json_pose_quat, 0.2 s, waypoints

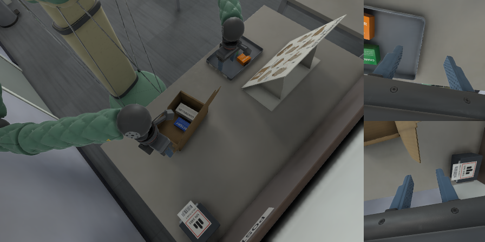R 753 -319 273, 25 1 -97, 97 2 26, 40. L 688 213 118, 0 -1 -100, -22 -97 1, 72. Base. Camera 941 -374 929, -29 25 -93, 80 59 -9
{"right": {"position": [0.753, -0.319, 0.273], "rotation": [0.088, 0.693, 0.710, 0.094], "gripper": 0.040}, "left": {"position": [0.688, 0.213, 0.118], "rotation": [0.003, 0.994, -0.112, -0.001], "gripper": 0.072}, "base": [0.000, 0.000, 0.000]}

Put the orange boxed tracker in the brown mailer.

{"left": {"position": [0.697, 0.266, 0.115], "rotation": [0.003, 0.991, -0.131, -0.001]}}
